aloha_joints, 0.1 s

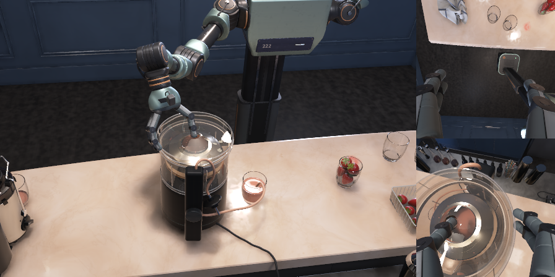R joints 74 34 52 35 -103 56, 694 -488 317, 49 20 -85, 34 -94 -3, 95, tips 0 -58 145, 12 53 146, -12 55 146. L joints 17 136 86 -45 110 -93, 324 498 517, 0 0 -100, 0 -100 0, 126, tips 0 75 145, 12 -74 147, -12 -74 147. Torso joints 936. Camera 1631 -563 1119, -75 14 -65, 15 99 4
[0.293, 2.376, 1.496, -0.783, 1.917, -1.627, 1.00, 0.000, 0.075, 0.145, 0.012, -0.074, 0.147, -0.012, -0.074, 0.147, 1.286, 0.585, 0.900, 0.614, -1.800, 0.974, 0.75, 0.000, -0.058, 0.145, 0.012, 0.053, 0.146, -0.012, 0.055, 0.146, 0.936]

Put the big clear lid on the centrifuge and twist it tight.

[0.294, 2.375, 1.496, -0.784, 1.918, -1.626, 1.00, 0.000, 0.075, 0.145, 0.012, -0.074, 0.147, -0.012, -0.074, 0.147, 1.284, 0.586, 0.906, 0.612, -1.804, 0.975, 0.74, 0.000, -0.059, 0.145, 0.012, 0.048, 0.146, -0.012, 0.054, 0.146, 0.936]
